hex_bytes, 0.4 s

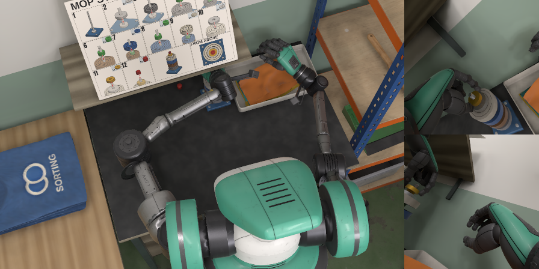R 146 1575 1012, -78 34 53, -24 -94 24, 20, tips 15 29 124, 21 64 125, 4 65 125, -12 64 122, -28 67 109. L -20 1538 911, -8 97 23, 33 25 -91, 7, tips -2 -31 124, 32 -60 126, 6 -44 74, -10 -41 65, -21 -40 59. Base. Camera 1709, -4 91 41, 100 4 0

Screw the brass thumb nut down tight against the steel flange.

800800800800800800CA3800800800800800800800800800800800800800800800800800800800800800C47885882800784781801800800800800800800800800800800800800
